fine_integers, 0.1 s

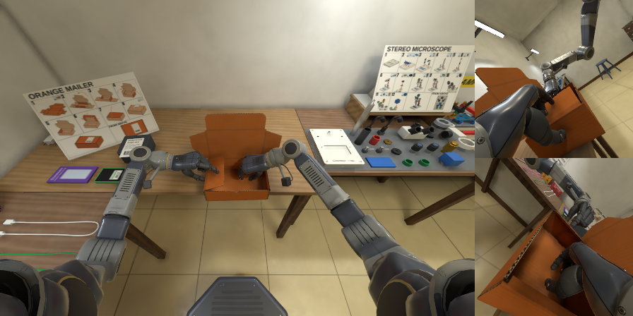R 518 -38 782, 15 20 -97, -2 98 20, 10, tips 15 29 124, 16 65 125, 6 43 75, -10 40 66, -22 39 60. L 490 108 838, 1 -64 -77, -2 76 -64, 38, tips 15 -12 125, 15 -86 126, 6 -44 75, -10 -40 66, -22 -39 60. Base. Head 0 48. Camera 108 0 1361, 67 0 -74, 0 -100 0
51764,-3781,78176,-49,29702,2982,975,1522,2931,12428,1558,6467,12540,608,4346,7463,-1030,4048,6631,-2174,3901,5994,49033,10846,83764,-312,29434,-10736,3825,1467,-1159,12468,1518,-8615,12556,623,-4352,7454,-961,-3981,6632,-2167,-3886,5964,0,0,0,-13,8382

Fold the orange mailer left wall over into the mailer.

51695,-3726,76610,-71,29814,3080,2382,1828,1551,12670,1541,6503,12545,599,4336,7506,-1032,4058,6661,-2150,3905,6004,49291,10414,83182,-339,30183,-8528,3405,1468,-1297,12468,1519,-8090,12561,624,-4365,7475,-965,-4037,6598,-2152,-3881,5967,0,3,3,9,8390
